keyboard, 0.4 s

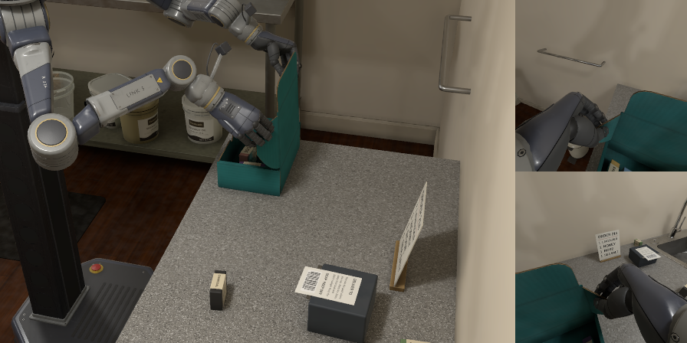R 18 838 1377, 52 75 40, 63 -2 -78, 0, tips 15 39 124, 21 53 125, 4 53 125, -13 51 122, -27 50 110. L 82 839 1635, 27 75 -60, -92 2 -39, 0, tips 15 -39 124, 21 -53 125, 4 -52 125, -13 -50 122, -27 -50 109. Base. Camera 1031, 0 57 82, 100 0 0

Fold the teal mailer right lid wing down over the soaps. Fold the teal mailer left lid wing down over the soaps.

R> a13 f5 w14 i4 e15 l2 L> a18 f5 s6 k4 q15
